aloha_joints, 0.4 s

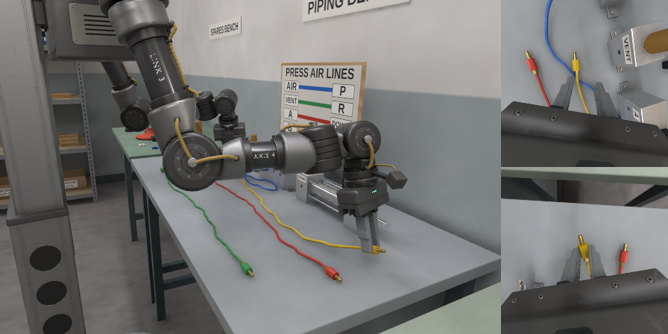R joints 6 16 20 90 -4 -93 61, 440 -531 58, 5 -26 -97, -98 -20 0, 16. L joints 17 8 -31 94 -9 -99 95, 509 174 80, 21 21 -95, 83 -55 7, 36. Torso joints 923. Base. Camera -84 -938 394, 50 82 -28, 86 -52 1
[0.297, 0.138, -0.537, 1.632, -0.159, -1.736, 1.659, 0.33, 0.108, 0.274, 0.347, 1.565, -0.072, -1.621, 1.072, 0.14, 0.923, 0.000, 0.000, 0.000]

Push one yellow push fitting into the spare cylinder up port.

[0.298, 0.158, -0.511, 1.575, -0.062, -1.724, 1.778, 0.33, 0.123, 0.304, 0.285, 1.429, 0.055, -1.560, 1.241, 0.00, 0.923, 0.000, 0.000, 0.000]
